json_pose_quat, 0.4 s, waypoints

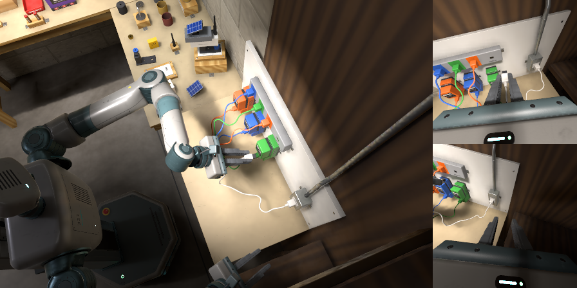R 613 -375 317, 75 16 -64, 21 -98 0, 39. L 705 -57 299, 80 -11 -60, -14 -99 0, 19. Base. Camera 522 -335 1278, 10 34 -93, 93 -37 -3
{"right": {"position": [0.613, -0.375, 0.317], "rotation": [0.046, -0.901, -0.094, -0.420], "gripper": 0.039}, "left": {"position": [0.705, -0.057, 0.299], "rotation": [0.031, 0.891, -0.062, 0.449], "gripper": 0.019}, "base": [0.000, 0.000, 0.000]}

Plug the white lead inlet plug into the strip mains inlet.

{"right": {"position": [0.614, -0.376, 0.317]}, "left": {"position": [0.776, -0.028, 0.278], "rotation": [0.000, 0.894, -0.003, 0.448], "gripper": 0.000}}
